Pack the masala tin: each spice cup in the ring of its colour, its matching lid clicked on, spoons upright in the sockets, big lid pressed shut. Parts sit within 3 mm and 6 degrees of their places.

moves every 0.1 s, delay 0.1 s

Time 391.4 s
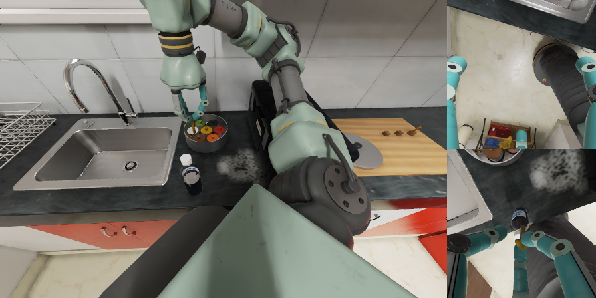C548 R477560333500600501565500424015t500470646i508503647m493503646e535529362 L375528278500600500567500574142t500582647i571459647m429459647e394493213 E452548

hold
hold
hold
hold
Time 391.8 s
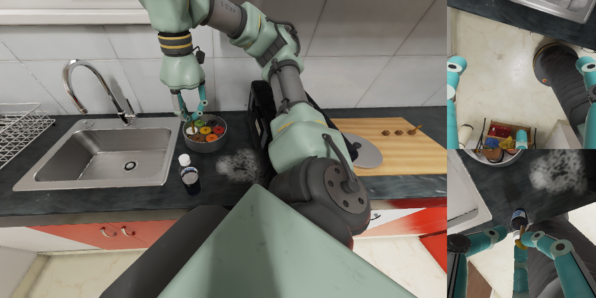C548 R477560334500600500565500424015t500470646i508503647m493503646e534529362 L375528278500600500567500574142t500582647i571459647m429459647e393493214 E452548

hold
hold
hold
hold
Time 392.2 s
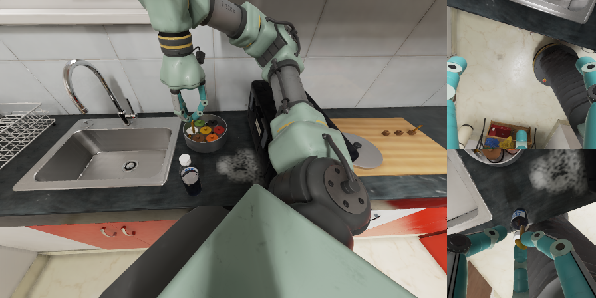C548 R477560334500600500565500424015t500470646i508503647m493503646e534529362 L375528278500600500567500574142t500582647i571459647m429459647e393493214 E452548

hold
R500510507500503500500
R500523517500506500500
R501539529500510500500
R500549539500512500500
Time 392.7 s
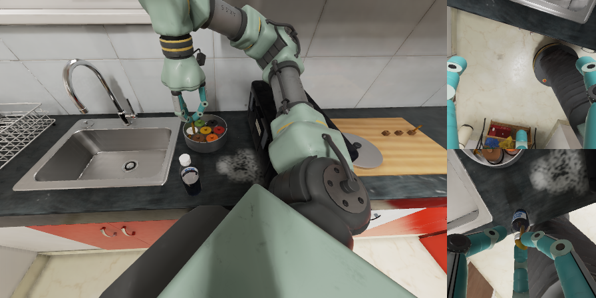C548 R477564337500600500562500422015t500470646i508503647m493503646e537533363 L375528278500600500567500574142t500582647i571459647m429459647e393493214 E452548

R500552547500514500500
R500550554500514500500
R500543560501515500500
R500535566501517500500
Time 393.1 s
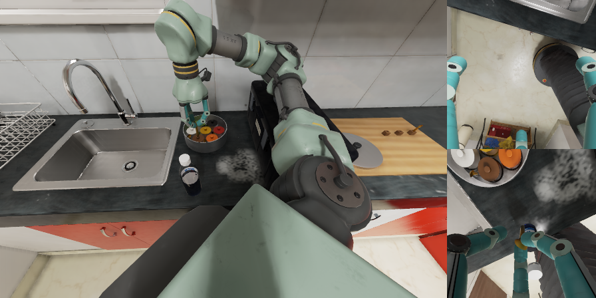C548 R476580351500600499550499413015t500470646i508503647m493503646e543543363 L375528278500600500567500574142t500582647i571459647m429459647e393493213 E452548

R500528570501517500500
R500523573501517500500
R500519574501516500500
R500518575501516500500
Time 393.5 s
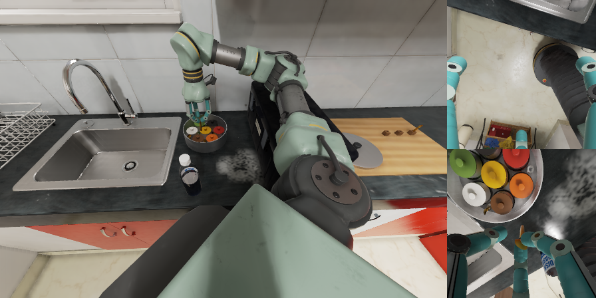C548 R476589373500600499534499406015t500470646i508503647m493503646e543546364 L375528278500600500567500574142t500582647i571459647m429459647e393493213 E452548

R500517575501516500500
R500516574501516500500
R499515572502515501500
R499515568502514501500
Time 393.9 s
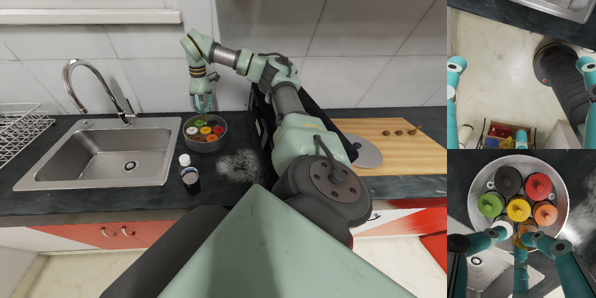C548 R476595397501600499517499401015t500470646i508503647m493503646e536548364 L375528278500600500567500574142t500582647i571459647m429459647e393493213 E452548

R499516555502511500500
R500518538501508500500
R500514521501505500500
hold
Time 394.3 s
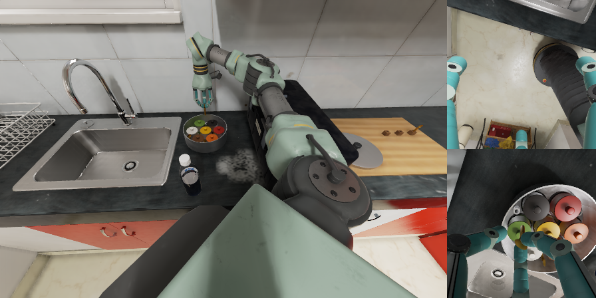C548 R476601414500600499505499400015t500470646i508503647m493503646e525549364 L375528278500600500567500574142t500582647i571459647m429459647e393493213 E452548

hold
hold
R499498498501500500500
hold
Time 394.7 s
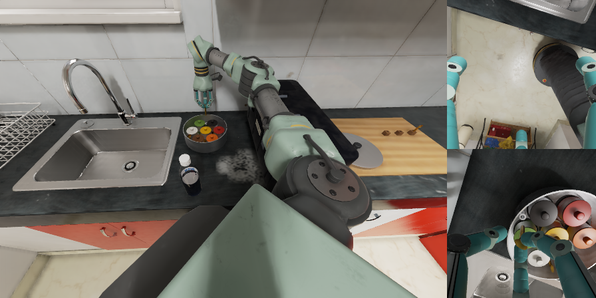C548 R476603416500600500504500400015t500470646i508503647m493503646e524550364 L375528278500600500567500574142t500582647i571459647m429459647e393493213 E452548

hold
R500504498
R500512497
R501521497
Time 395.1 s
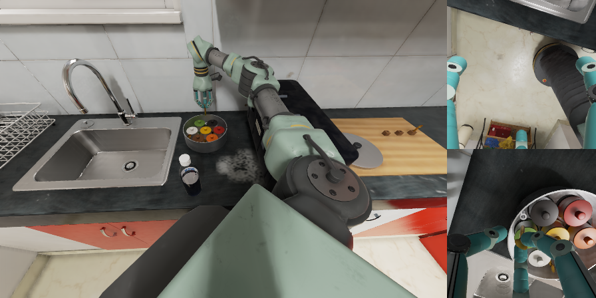C548 R476603416500600500504500400015t500470646i508503647m493503646e524550364 L375528278500600500567500574142t500582647i571459647m429459647e393493213 E452548

R501526497
R501525497
R500520498
R500513498
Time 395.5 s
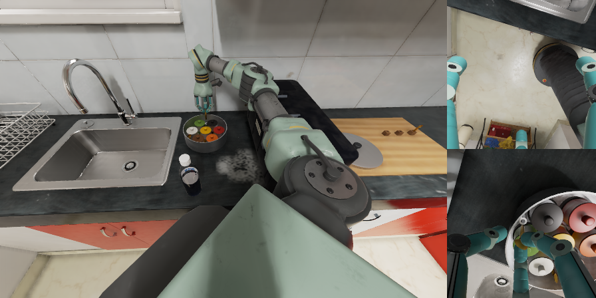C548 R476611416500600500504500400015t500470646i508503647m493503646e525555364 L375528278500600500567500574142t500582647i571459647m429459647e393493213 E452548

hold
hold
hold
hold
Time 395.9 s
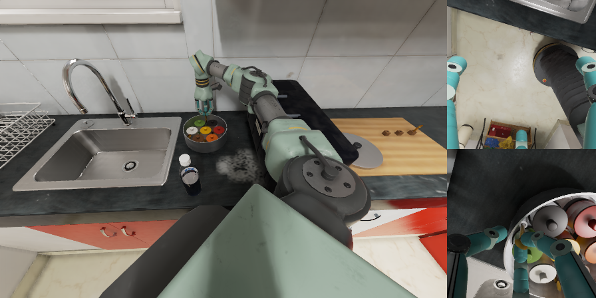C548 R476614416500600500504500400015t500470646i508503647m493503646e525556364 L375528278500600500567500574142t500582647i571459647m429459647e393493213 E452548

R501500498
R502502497
R502504497
R501505497
R500508498
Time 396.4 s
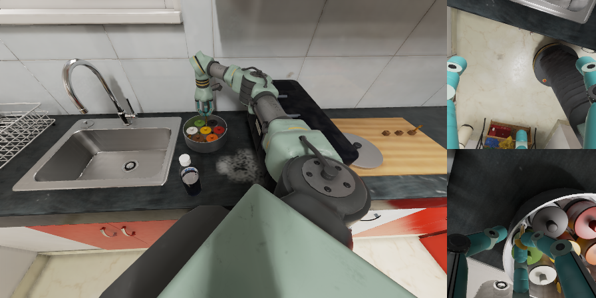C548 R476615415500600500504500400015t500470646i508503647m493503646e525557364 L375528278500600500567500574142t500582647i571459647m429459647e393493213 E452548

R500510497
R500512497
R500512497
R500508497
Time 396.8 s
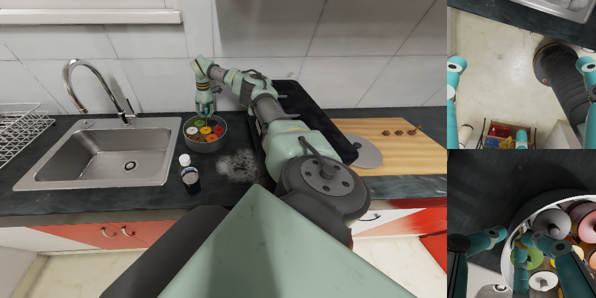C548 R476619415500600500504500400015t500470646i508503647m493503646e525559364 L375528278500600500567500574142t500582647i571459647m429459647e393493213 E452548

hold
hold
R500499498
hold
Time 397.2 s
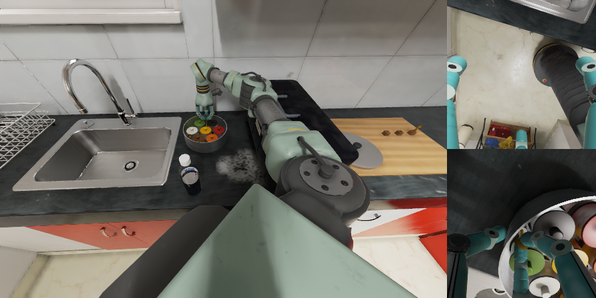C548 R476621415500600500504500400015t500470646i508503647m493503646e525560364 L375528278500600500567500574142t500582647i571459647m429459647e393493213 E452548

hold
Ri506503500m494503500
hold
Ri506503500m494503500
Ri506504500m494504499
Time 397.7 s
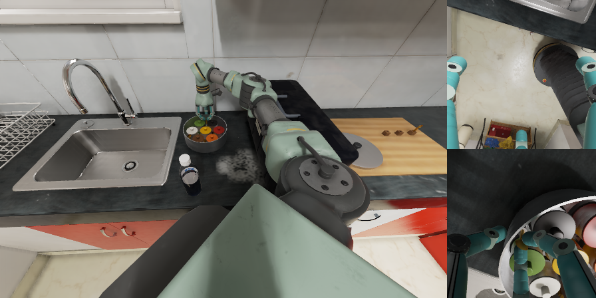C548 R476621415500600500504500400021t500470646i512505646m489505646e525560364 L375528278500600500567500574142t500582647i571459647m429459647e393493213 E452548

Ri503503500m496503500
Rm498502501
Ri500503501m500501501
Ri500503502m500501502
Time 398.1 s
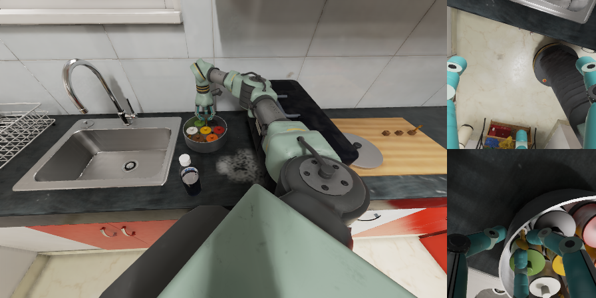C548 R476621415500600500504500400027t500470646i515508646m485508646e525560364 L375528278500600500567500574142t500582647i571459647m429459647e393493213 E452548

Ri500501502m500502502
Rm500502502
Ri500500501m499503502
Ri501499500m498503501
Ri501499499
Ri502499498m496504499
R500497498t500503500i508506499m490506499
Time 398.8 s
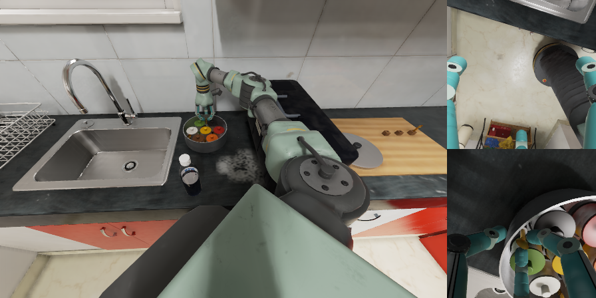C548 R476621415500600500504500400026t500470646i515507647m486508647e525560364 L375528278500600500567500574142t500582647i571459647m429459647e393493213 E452548

R500486498t500499500i511508500m486508499
R500472496t500499500m485508500
R497459485500499500500i507504501m492504501
R494452472500498500500i502501500m499500501
